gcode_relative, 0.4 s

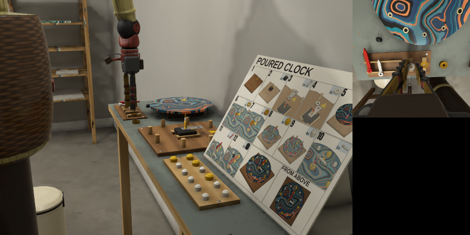R 480 310 46, 0 0 -100, -2 -100 0, 22. Base. Camera 200 -1029 369, 31 91 -27, 95 -32 -1

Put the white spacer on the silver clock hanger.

G91 G1 X16.7 Y-61.5 Z31.3 A0.4 B-0.3 C-10.8 S14.3
